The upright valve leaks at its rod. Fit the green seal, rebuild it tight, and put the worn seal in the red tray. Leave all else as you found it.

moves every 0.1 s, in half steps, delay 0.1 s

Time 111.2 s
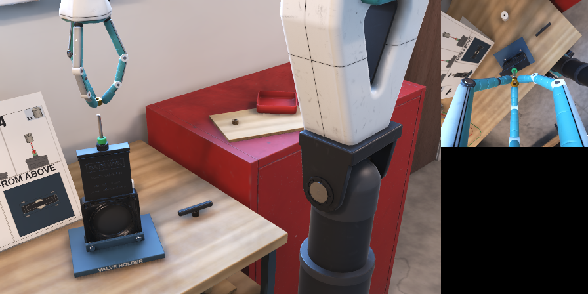C527 R439590470500600500575500434012t500488699i511507699m489507699e509528528

R499520497500516500500e500508500
R499516497500528500500e500506500
R500512496500542500500e500506500
R502508496500566500500e500506500
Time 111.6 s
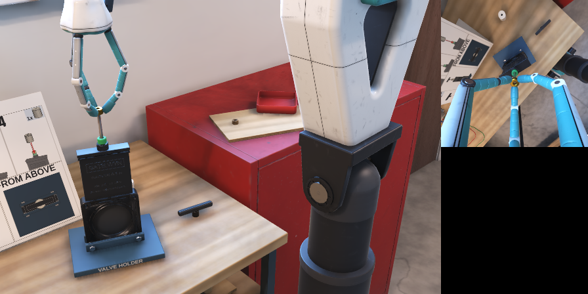C527 R439593470500600500570500428012t500488699i511507699m489507699e509529528

R501504498500582500500e500504500
R499500497500568500500
hold
hold
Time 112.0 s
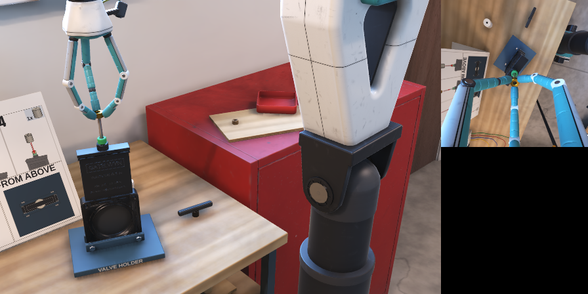C527 R439595470500600500535500406012t500488699i511506699m489507699e509529528

hold
hold
hold
R502514496
R502532496
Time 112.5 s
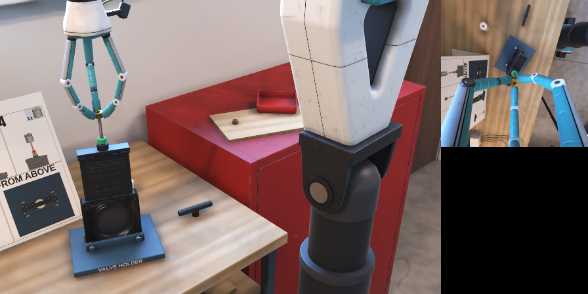C527 R439595470500600500532500405012t500488699i511506699m489507699e509529528

R502548496
R500552496
R499546497
R500536496
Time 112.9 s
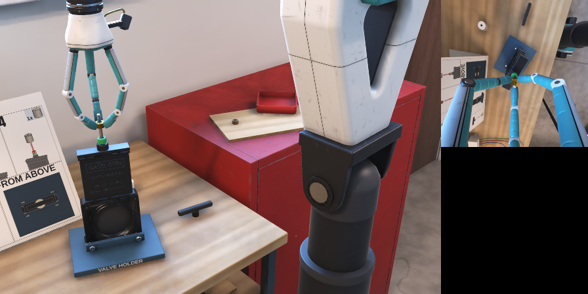C527 R439602470500600500532500405012t500488699i511506699m489507699e510534528

hold
hold
hold
hold
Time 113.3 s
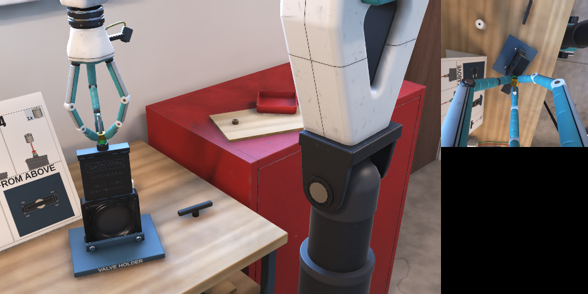C527 R439605470500600500532500405012t500488699i511506699m489507699e510535528

R499500497t500504499i494496498m507497498
Rt500501500i500500501m500500501
Rt500499500i501501500m499500500
Rt500498500i501501500m499501500
Ri501501499m498501499
Rt500497500i502501500
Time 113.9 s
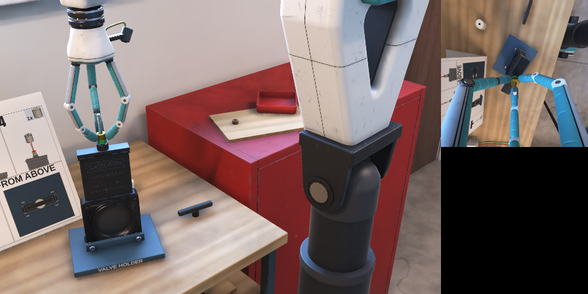C527 R439606470500600500532500405017t500486699i513508699m487508699e510536528

Rt500491500i507504500m493504500
Rt500490500i508505500m492505500
Rt500493500i507504500
Rm496502500
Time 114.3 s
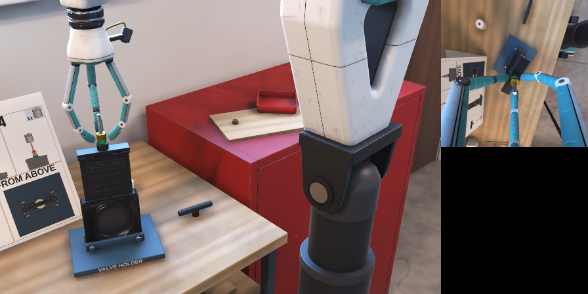C527 R439606470500600500532500405032t500477699i519511699m481511699e510536528

Rt500499501
hold
R502488496
R502466496m500500501
